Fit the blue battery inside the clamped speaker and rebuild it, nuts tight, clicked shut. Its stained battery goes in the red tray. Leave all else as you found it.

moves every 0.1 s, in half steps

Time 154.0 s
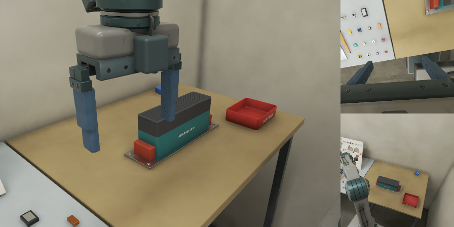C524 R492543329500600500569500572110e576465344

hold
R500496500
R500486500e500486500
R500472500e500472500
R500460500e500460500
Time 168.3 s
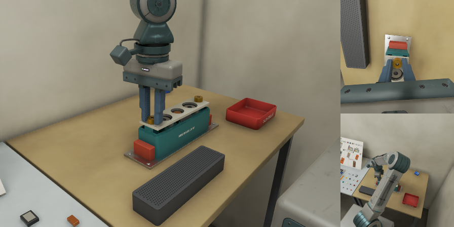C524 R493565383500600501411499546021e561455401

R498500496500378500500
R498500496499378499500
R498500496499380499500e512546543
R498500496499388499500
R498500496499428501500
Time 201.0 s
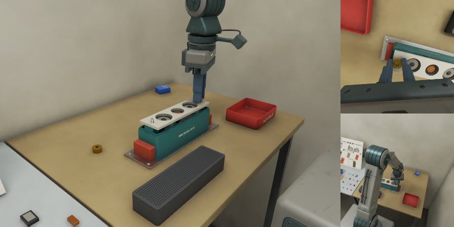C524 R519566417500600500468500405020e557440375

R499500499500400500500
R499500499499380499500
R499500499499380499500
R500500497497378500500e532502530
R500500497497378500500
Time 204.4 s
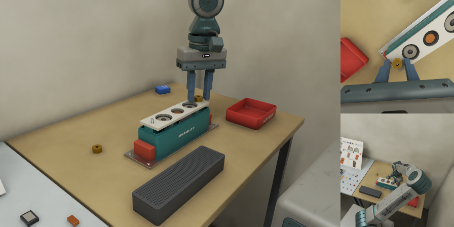C524 R519565417501600501406501467032e594460416

hold
R499500499500520500500
R497500497499564501500
R497498497499602501500
R500498500500618500500e472464466
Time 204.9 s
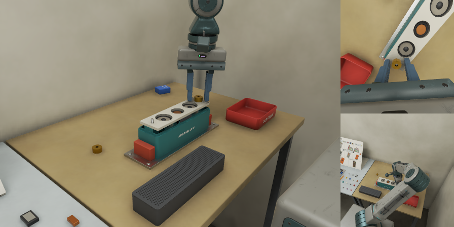C524 R519565416500600500400500508032e591456412

R500498500500622500500
R500500500500622500500
R500500500500620500500
R500500500500620500500
R501500501500622500500e470478467
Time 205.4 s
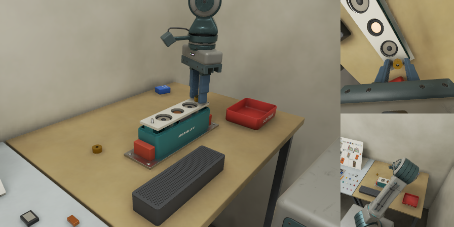C524 R519565416500600500464500593032e582447401

R500500500500622500500
R500500500499620501500
R500498500500620500500
R503498500500620500500
R500500500500620500500e475490474
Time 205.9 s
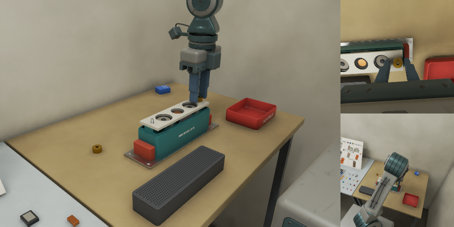C524 R519565416500600501569500573032e573442392

R500500500500620500500
R500500500500620500500
R500500500500620500500
R500500500500622500500
R501500501500622500500
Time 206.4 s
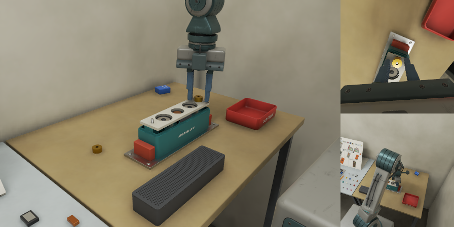C524 R519565416500600500598500481032e566440385

R500500500501620501500e479496478
R500498500501620501500
R501500501500620500500
R500500500500620500500
R501500499500620500500
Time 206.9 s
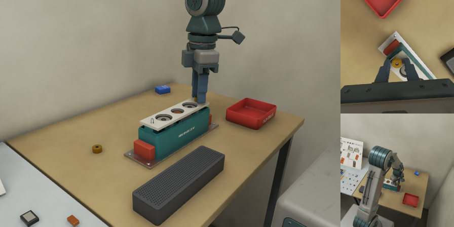C524 R519565416500600500514500401032e560440378

R501500499501602499480
R500500500501556499500e491500492
hold
R501500501500502500500
hold
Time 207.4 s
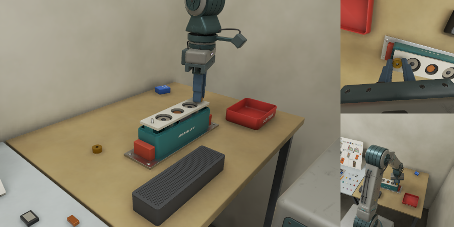C524 R519565417500600500467500405020e557440376

hold
R500500497500480500500
R500500497500434500500
R500500497500396500500
R500500497497380500500
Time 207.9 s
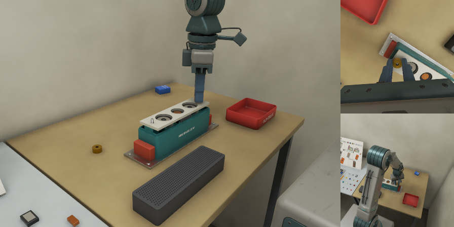C524 R519565417500600501508501400020e560439378

R500500497497376500500
R500500497499376499500
R500500497499378499500e529504530
R500500497499378499500
R500500497497378500500
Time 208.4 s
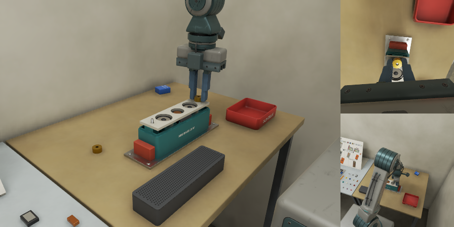C524 R519565417500600501589500454020e566440384

R500500497497378500500
R500502497499378499500
R500502497500378500500
R500502497499378499500e532514536
R500502497499376499500
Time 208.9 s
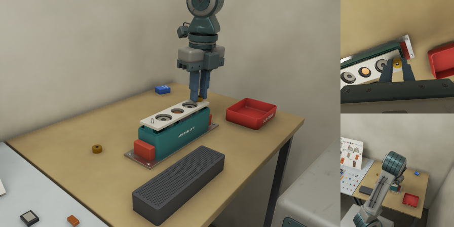C524 R519565417500600501573499568020e574442392

R500502497499378499500
R500502497500378500500
R500502497500378500500
R500502497500378500500e535524541
R500502497499378499500
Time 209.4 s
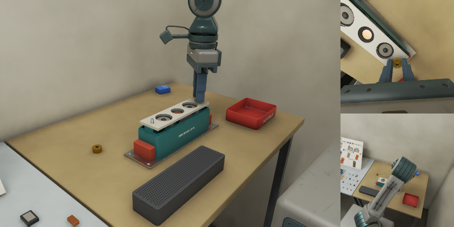C524 R519565417500600501470499595020e582447401

R500502497499378499500
R500502497500378500500
R500502497499378501500e537538543
R500502497497378500500
R501502499500378500500
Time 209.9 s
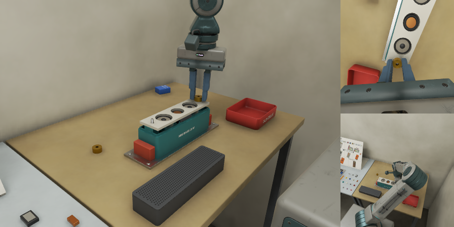C524 R519565417500600500401500515020e590455411

R500502500500396500500e528538534
R500502500500442500500
hold
hold
R499502499500500500512
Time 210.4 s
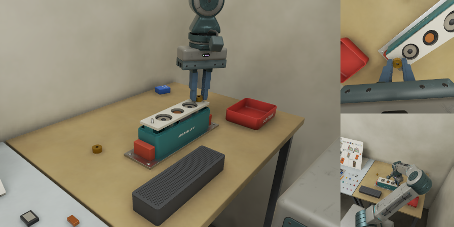C524 R519565417500600501405500467020e594460416

hold
hold
hold
R501500501500502500500
R500500500500540500500
R500500500499588501500
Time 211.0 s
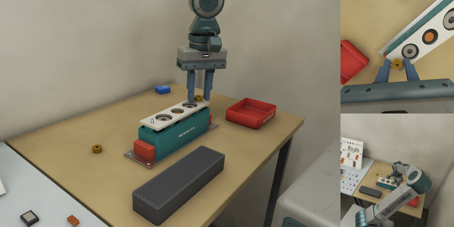C524 R519565417500600501402500478032e593459415

R500498497499614501500
R501498499500620500500e470466464
R500500500499620499500
R500500500499620499500
R500498500500622500500
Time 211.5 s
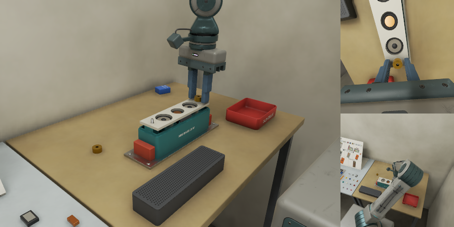C524 R519565417500600500435500576032e585450405

R500498500500622500500
R500500500500620500500e470480467
R499500501500620500500
R500500500500620500500
R500500500500620500500
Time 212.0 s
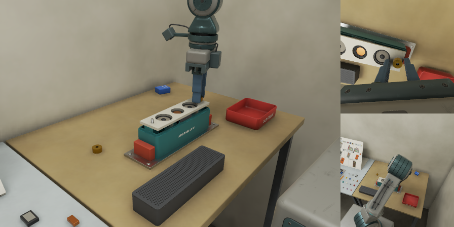C524 R519565417500600500541500591032e576444395

R500500500500620500500
R500500500500620500500e475490474
R500500500500620500500
R501500501500622500500
R500498500500622500500
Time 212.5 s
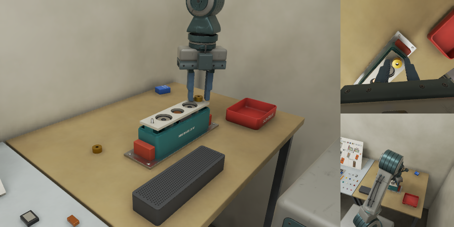C524 R519565417500600500600500503032e569441387

R501498499500620500500
R500500500500620500500e478496477
R500500500500620500500
R500500500501620499500
R500500500503620500500
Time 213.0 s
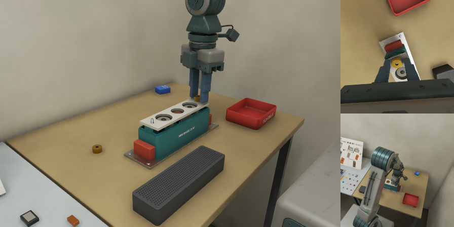C524 R519565416500600500546500411032e562440380

R500500500501620501500e477498478
R500500500500618500479
R500500500500582500500
hold
hold
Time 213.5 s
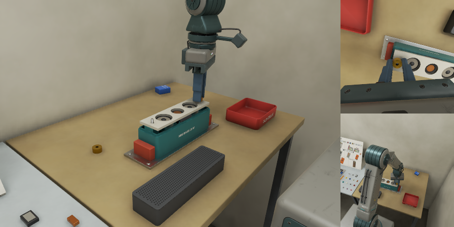C524 R519565417500600500467500405021e557439375

R501500499500496500500
R501500499500460500500
R501500499500412500500
R500500497500384500500e528500526
R500500497499378499500
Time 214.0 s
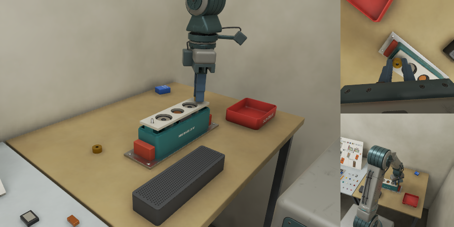C524 R519565417500600500519500402021e561439378

R500500497499376499500
R500500497499376499500
R500500497499378499500
R500502497499378499500e529506530
R500502497499378499500
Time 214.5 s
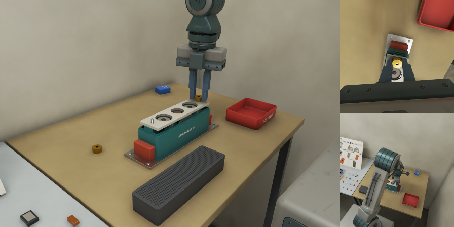C524 R519565417500600501597500475021e567440385

R500502497499378499500
R500502497499378499500
R500502497499378499500
R500502497499378499500e532514536
R500502497499376499500
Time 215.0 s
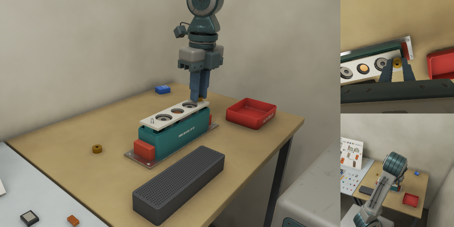C524 R519565417500600501565499576021e574443393

R500502497499376499500
R500502497500378500500
R500502497500378500500e535522538
R500502497500378500500
R500502497500378500500
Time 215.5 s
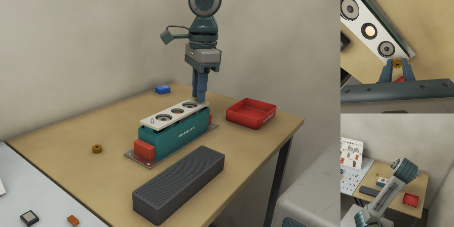C524 R519565417500600501460499591020e583448402

R501502499500378500500
R501502499499378499500e537538545
R501502499499378499500
R501502499500378500500
R501502499500380500500
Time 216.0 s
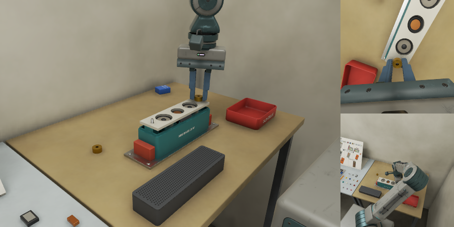C524 R519565417500600501400500504020e591456412

R499502499500418500500
R499502499500466500500e512520517
R499502499500492500500
hold
R500502500500500500511
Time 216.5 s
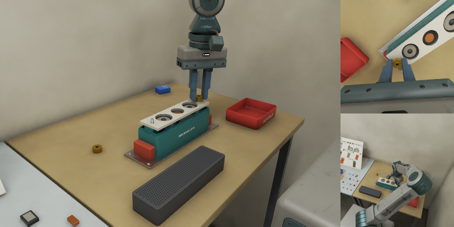C524 R519565417500600501406500467020e594460416

hold
hold
R500500500
R500500500500502500500
R500500500499540501500
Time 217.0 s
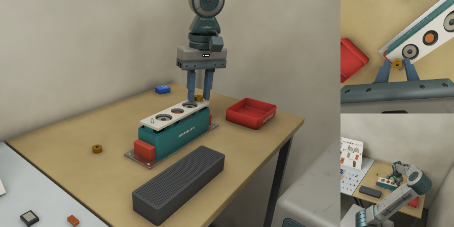C524 R519565417500600501404500471031e594461416

R500500500499588501500
R500498497499614499500
R499498499499620499500
R500500500500620500500
R501500501500620500500e469470466
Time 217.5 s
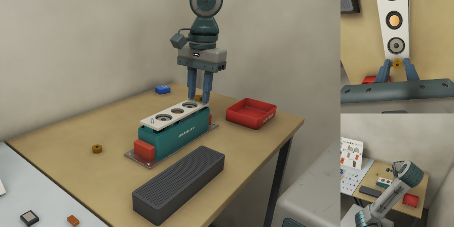C524 R519565416500600500427500568031e587451406

R500498500500622500500
R500500500500622500500
R499500499500620500500
R500500500500620500500e472482468
R501500501500620500500
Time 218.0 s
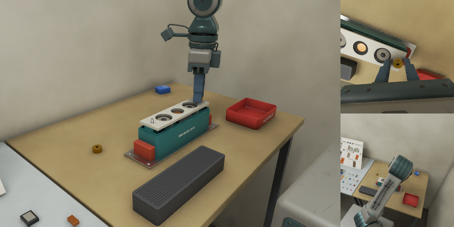C524 R519565417500600500530500595031e578445397

R500500500500620500500
R499498499500620500500
R500498500500620500500
R501500501500620500500e476492475
R500500500500622500500
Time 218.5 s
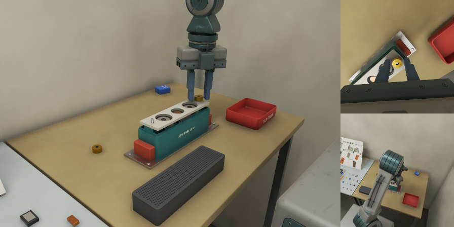C524 R519565416500600500597500526031e570441388

R500500500500622500500
R500500500501620501500
R500500500501620501500
R500500500500620500500e479496478
R500500500500620500500
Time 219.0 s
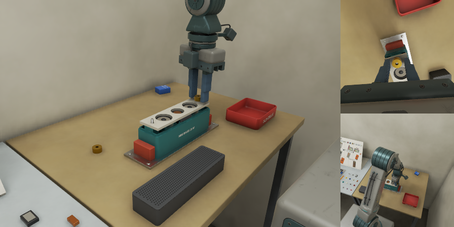C524 R519565416500600500565500424031e564440381

R500500500500620500500
R501500499500620500500
R500500500500618500480
R500500500503582500500
R500500497501532499500
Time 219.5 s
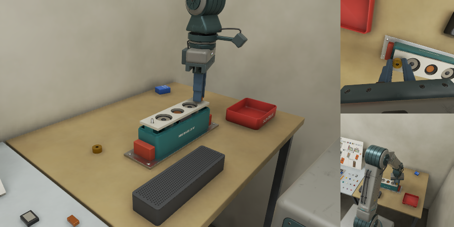C524 R519565417500600501468501405021e557439375

R500500497500506500500
R500500497500496500500
R500500497500458500500e513498515
R500500497499410499500
R500500497499384499500
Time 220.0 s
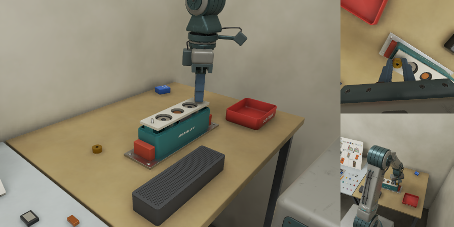C524 R519565417500600501508501400021e559439377

R500500497499378499500
R500500497499376499500
R500500497499376499500
R500500497497376500500e531506531
R500500497497376500500
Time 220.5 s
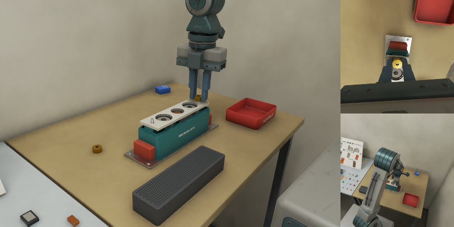C524 R519565417500600501589500454021e566440384

R500500497499378499500
R500500497499378499500
R500500497499378499500e532510533
R500500500500378500500
R500500500500378500500
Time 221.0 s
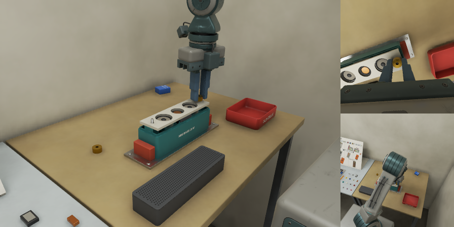C524 R519565417500600501580499560020e573442391

R499500499500378500500
R499500499500378500500
R499500499499378499500e534522540
R499500499499380499500
R499500499500380500500
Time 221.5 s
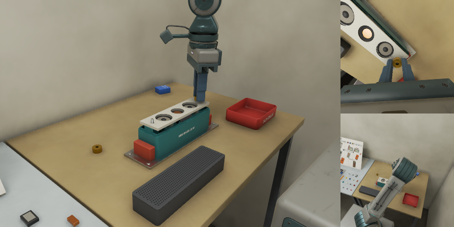C524 R519565417501600500470500595020e581447400

R497500497499378501500
R497500497499378501500e537532542
R498500496500380500500
R498500496500380500500
R498500496499378501500e535542541
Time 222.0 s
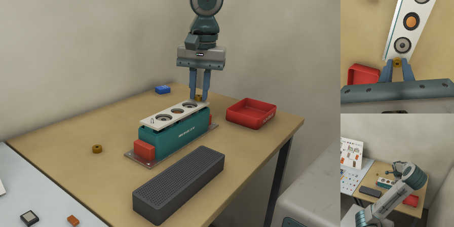C524 R519565417501600501403500525020e590454410

R500500497499382501500
R500500497500420500500
R501500496500466500500
hold
hold
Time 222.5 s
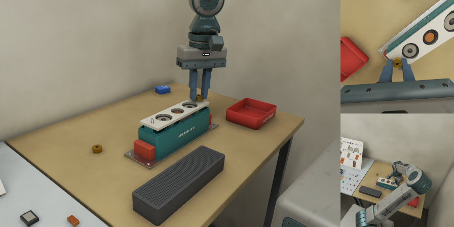C524 R519565417500600501406500467020e594460415

R500500500500500500500
hold
hold
hold
R501500499500500500512
hold
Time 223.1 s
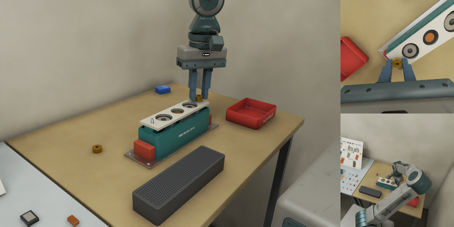C524 R519565417500600501406500466032e594460415

R500500500500502500500
R500500500497534500500
R500500497497580500500
R500500497500610500500
R499500499500620500500e470464464
